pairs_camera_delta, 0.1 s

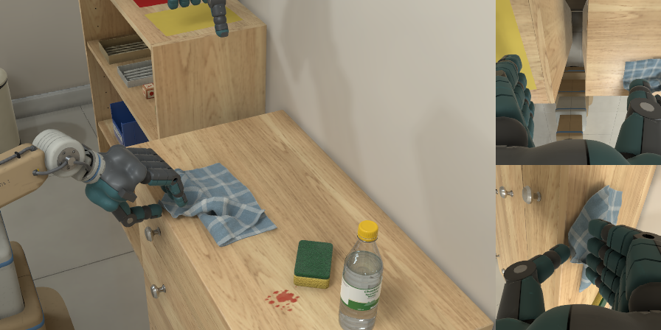R -179 68 1473, 58 34 74, 58 -81 -9, 26, tips 0 -27 180, 43 25 183, 14 25 183, -14 25 183, -43 25 183. L -97 -350 1643, 0 82 57, 43 52 -74, 156, tips 0 97 180, 43 -93 183, 14 -93 183, -14 -93 183, -43 -93 183. Camera 940, 0 -82 -57

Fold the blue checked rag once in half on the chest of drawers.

R: position x=+3 y=-1 z=+1 grip=-8 thumb thumb_x=+0 thumb_y=+5 thumb_z=+0 index index_x=+0 index_y=-4 index_z=+0 middle middle_x=+0 middle_y=-4 middle_z=+0 ring ring_x=+0 ring_y=-4 ring_z=+0 little little_x=+0 little_y=-4 little_z=+0 | L: position x=+0 y=+0 z=+0
